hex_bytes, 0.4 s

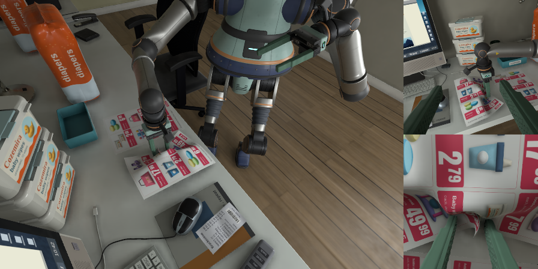R -117 632 445, 0 100 0, -87 0 -50, 38. L 196 313 524, -88 29 -37, -37 7 93, 80. Camera 645, 3 77 63, 100 -4 0

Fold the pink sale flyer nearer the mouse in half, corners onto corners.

8027FA7B07FF7FE800064800800800800800800000
